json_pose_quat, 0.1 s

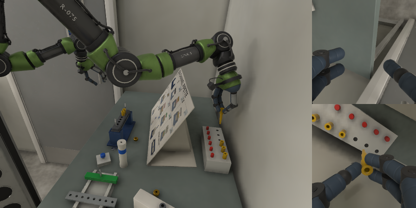R 638 -436 200, 9 2 -100, 15 99 3, 4, tips 0 -11 145, 12 10 147, -12 12 147. L 386 198 166, 50 -19 -85, -56 67 -48, 50, tips 0 34 146, 12 -33 147, -12 -33 147. Base. Camera 74 -750 533, 53 70 -47, 80 -60 2
{"right": {"position": [0.638, -0.436, 0.200], "rotation": [0.042, 0.074, 0.996, 0.013], "gripper": 0.004, "thumb": [0.000, -0.011, 0.145], "index": [0.012, 0.010, 0.147], "middle": [-0.012, 0.012, 0.147]}, "left": {"position": [0.386, 0.198, 0.166], "rotation": [0.204, -0.358, 0.892, -0.186], "gripper": 0.050, "thumb": [0.000, 0.034, 0.146], "index": [0.012, -0.033, 0.147], "middle": [-0.012, -0.033, 0.147]}, "base": [0.000, 0.000, 0.000]}

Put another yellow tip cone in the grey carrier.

{"right": {"position": [0.630, -0.392, 0.277], "rotation": [0.068, 0.032, 0.997, 0.007], "gripper": 0.000, "thumb": [0.000, -0.007, 0.144], "index": [0.012, 0.006, 0.145], "middle": [-0.012, 0.008, 0.145]}, "left": {"thumb": [0.000, 0.035, 0.146]}, "base": [0.000, 0.000, 0.001]}
